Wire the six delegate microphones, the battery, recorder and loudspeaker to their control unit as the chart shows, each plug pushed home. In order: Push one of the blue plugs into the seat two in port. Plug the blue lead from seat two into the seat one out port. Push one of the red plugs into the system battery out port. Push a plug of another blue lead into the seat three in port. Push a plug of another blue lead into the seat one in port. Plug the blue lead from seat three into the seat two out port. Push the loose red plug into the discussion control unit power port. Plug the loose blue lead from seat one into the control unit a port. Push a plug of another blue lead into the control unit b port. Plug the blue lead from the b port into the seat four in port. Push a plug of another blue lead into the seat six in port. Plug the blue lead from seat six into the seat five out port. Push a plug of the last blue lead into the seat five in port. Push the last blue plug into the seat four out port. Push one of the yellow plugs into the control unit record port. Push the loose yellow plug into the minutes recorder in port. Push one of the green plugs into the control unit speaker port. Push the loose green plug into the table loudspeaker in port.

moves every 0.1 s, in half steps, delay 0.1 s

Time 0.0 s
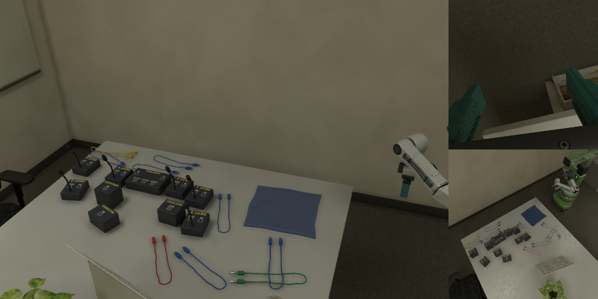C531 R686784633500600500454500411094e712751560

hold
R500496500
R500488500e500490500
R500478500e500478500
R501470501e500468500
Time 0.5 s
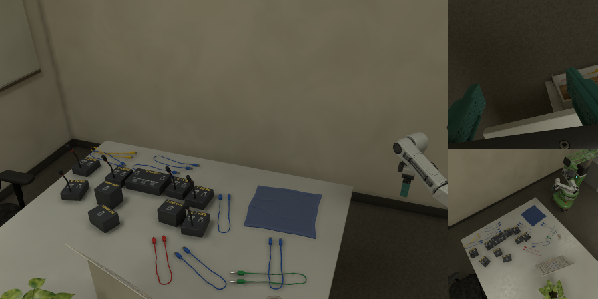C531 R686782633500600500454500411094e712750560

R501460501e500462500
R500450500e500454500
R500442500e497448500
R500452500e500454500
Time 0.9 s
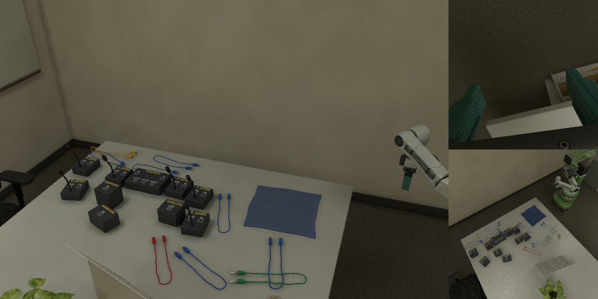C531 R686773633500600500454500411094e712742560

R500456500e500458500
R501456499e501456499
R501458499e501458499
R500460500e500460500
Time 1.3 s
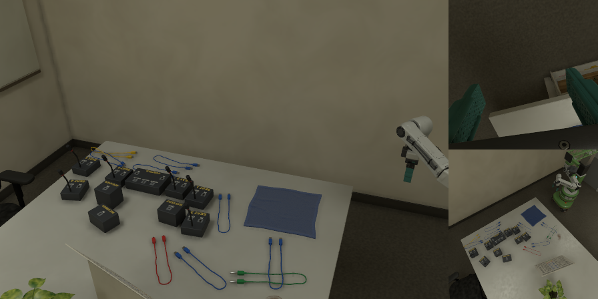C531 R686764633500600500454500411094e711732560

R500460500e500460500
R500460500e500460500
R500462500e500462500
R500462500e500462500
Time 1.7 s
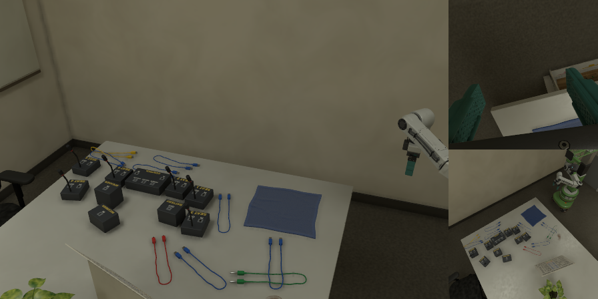C531 R686755633500600500454500411094e712723560

R500462500e500464500
R500460500e500462500
R500462500e500462500
R500464500e500464500
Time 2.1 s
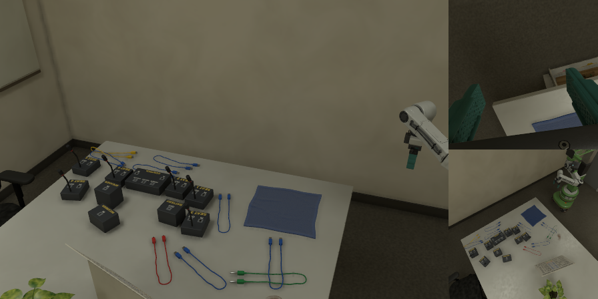C531 R686746633500600500454500411094e712715560

R500464500e500464500
R501462501e500462500
R501458501e500460500
R500456500e500458500
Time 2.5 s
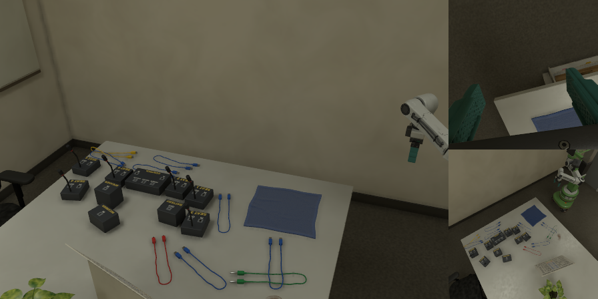C531 R686739633500600500454500411094e711707560

R500458500e500458500
R500464500e501462499
R500472500e504468499
R501482499e503480500
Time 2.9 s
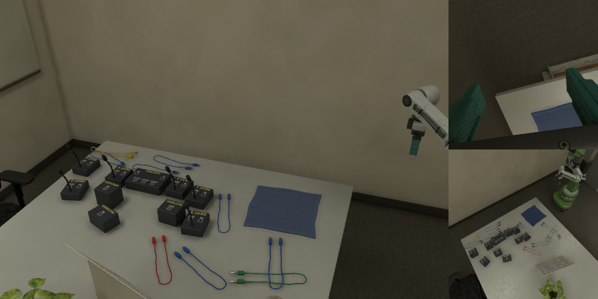C531 R686731633500600500454500411094e711699560

Re503492497
hold
hold
hold
B502501500
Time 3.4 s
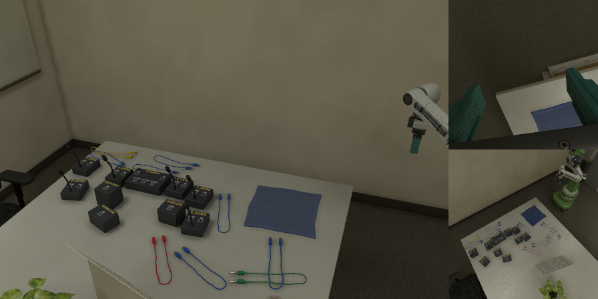C531 R686729633500600500454500411094e712696559

B505503500
R499500501 B507504501
B509505501
B512507501
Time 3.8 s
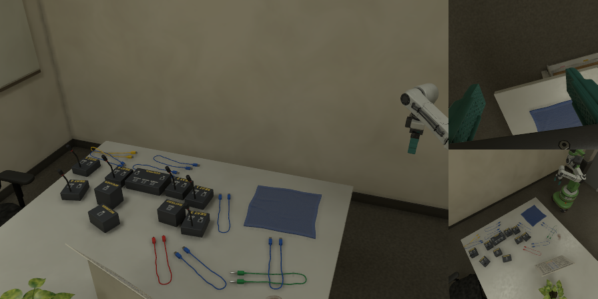C531 R683729633500600500454500411094e710696559

B515509501
B518510501
B520511502
B523513502
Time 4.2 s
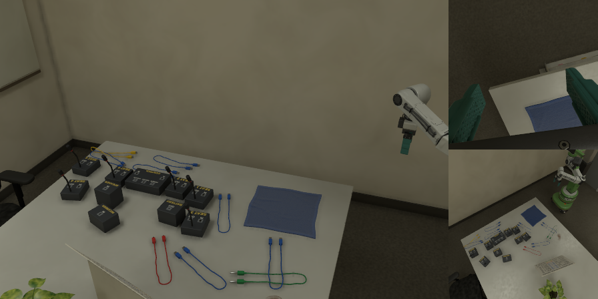C531 R676729632500600500454500411094e702696559

B525514502
B527515503
B529517503
B531518502
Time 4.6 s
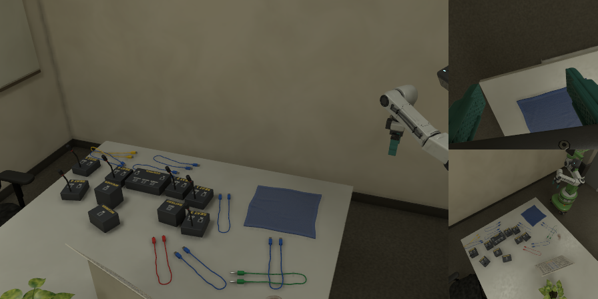C531 R661729630500600500455500411094e690696557

B533519502
B535520503
B537520504
B538521503
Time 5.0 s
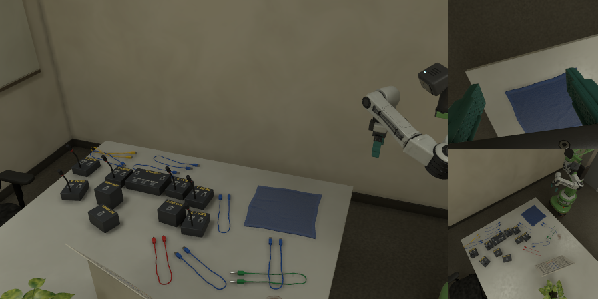C531 R643729628500600500456500410094e673696555

B539522503
B540523504
B541524504
B542524503
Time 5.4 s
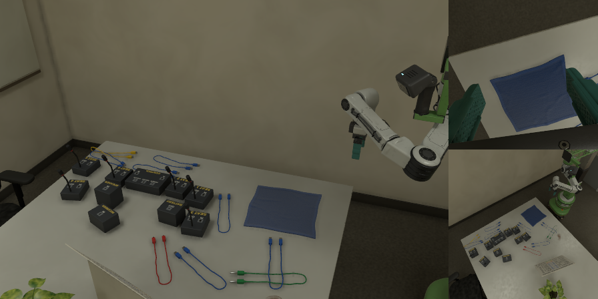C531 R623729625500600500457500410094e654696553

B542524503
B542524504
B543524504
B543524504
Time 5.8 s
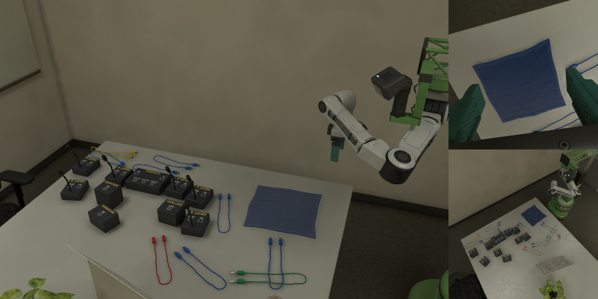C531 R601729622500600500458500409094e633696550

B543525503
B543525503
B542524504
B541523504
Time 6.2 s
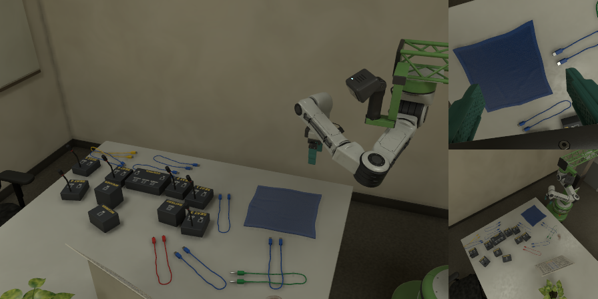C531 R578729618500600500459500409094e611696546

B541523503
B540523503
B539522504
B537521503
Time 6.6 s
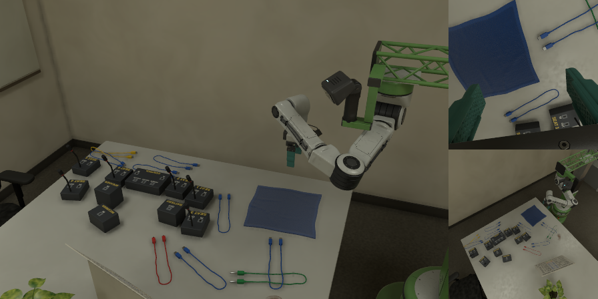C531 R557729615500600500460500408094e590696543

B536520503
B534519503
B532519503
B531518503
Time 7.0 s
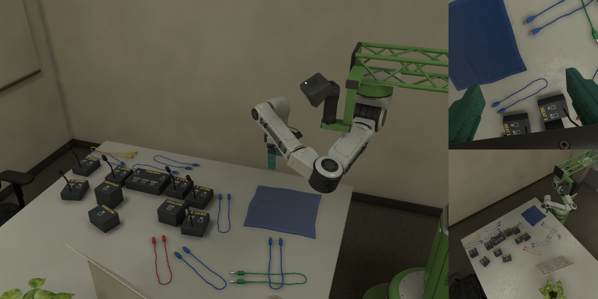C531 R541729612500600500460500408094e573696540

B529516502
B526515502
B524514502
B522512502
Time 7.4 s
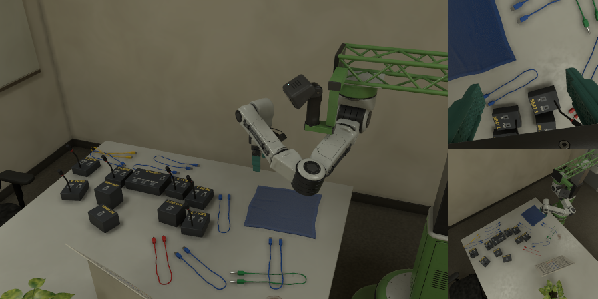C531 R524729608500600500461500408094e558696537

B520511502
B517510501
B514508501
B512506501
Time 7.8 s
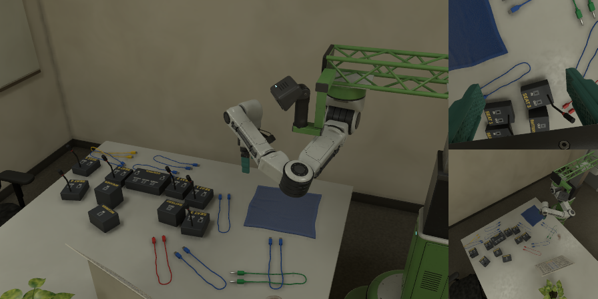C531 R515729606500600500462500408094e548696535

B509505501
B506504501
B504502500
hold
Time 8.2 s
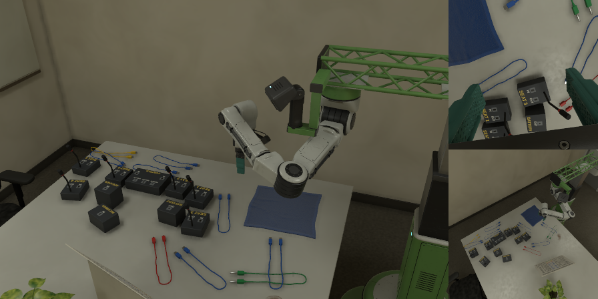C531 R511729605500600500462500408094e543696535

hold
hold
R494518517507488499460e500500500
R486536535514474498460e499500501
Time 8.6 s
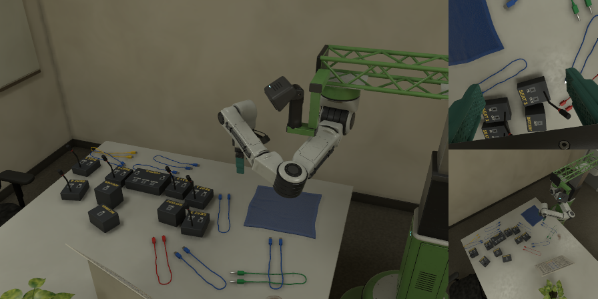C531 R510729606500600500463500407094e543696535

R482554550520462495460e497504503
R477564560524454494460e496530510
R474570566527450491460e497564520
R473572567527450488461e499582525
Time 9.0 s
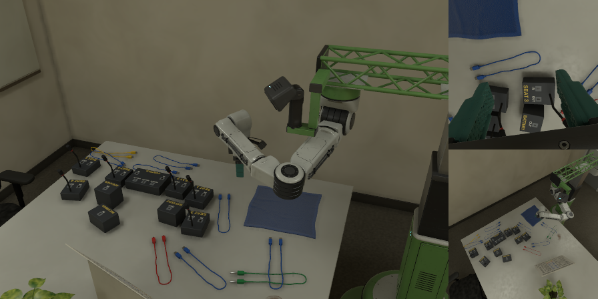C531 R506741617502599516491516402068e542698536

R474572569527450485500e503592533
R476572567527450482500e510602540
R476572567526452481500
R474572566526454478500
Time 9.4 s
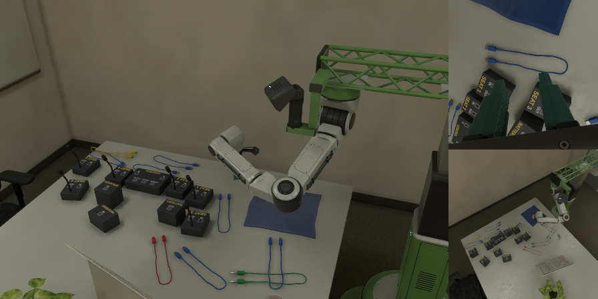C531 R501757632505593536529533410034e542717543

R474572566526454475500
R474572566525456474500
R474574566523456472500
R474574566525458471500
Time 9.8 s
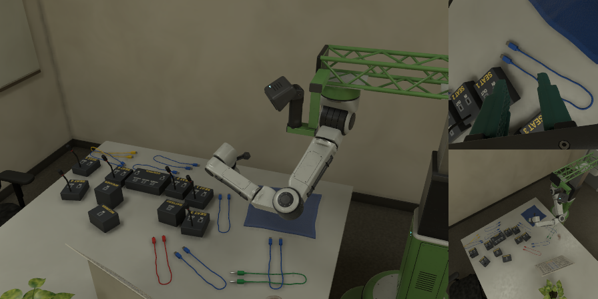C531 R495772646507584554562538432034e546735553

R476574567525460468500e518564560
R474576566525460465500e513556563
R473578564524462464500
R473580564524464461500
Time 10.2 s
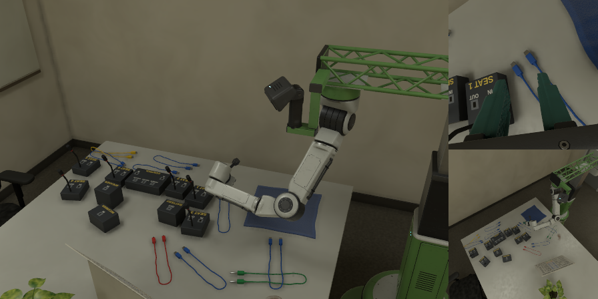C531 R490786658508573568585531457034e549749565

R474584566524466458500
R476586562522470460500
R482576545516478471500
R488560528510484482500
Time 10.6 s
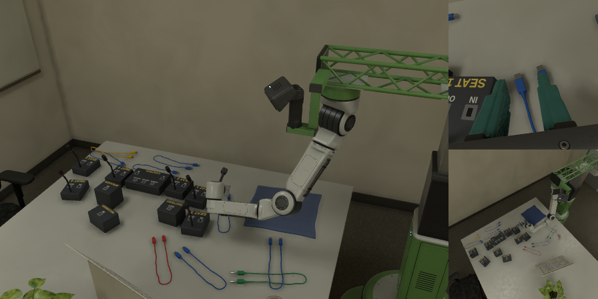C531 R485804672510558581598508482034e549757582

R493534513
hold
R499498499500498500500
R500498500
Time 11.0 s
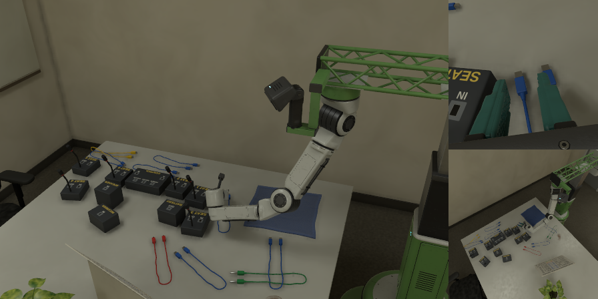C531 R483812675509553584599500489034e549759589

R500500500500500500500
hold
R498502504500500500494
R494522522500492500500
R491544539500484500500
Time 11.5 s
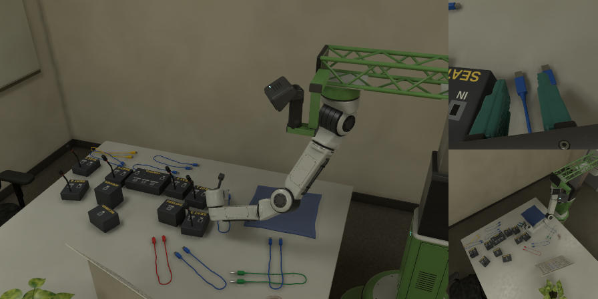C531 R483812676509553584599500489034e549759589

R496546537500488500500
R498536524
R500524511
R500516506
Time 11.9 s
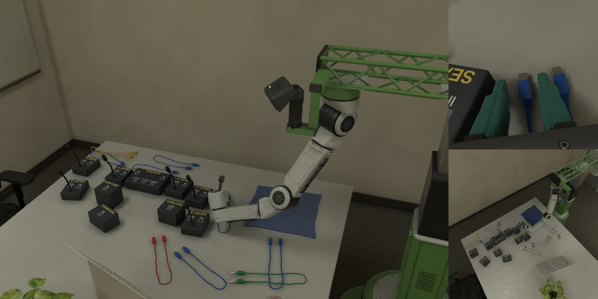C531 R482821682503553585600500496034e548760596

hold
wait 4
R500502500500500500472
R500500500
Re497496494
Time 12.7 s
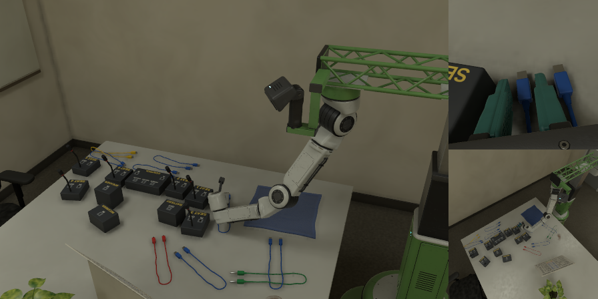C531 R482823683503553585600500497028e548760597

hold
hold
hold
hold
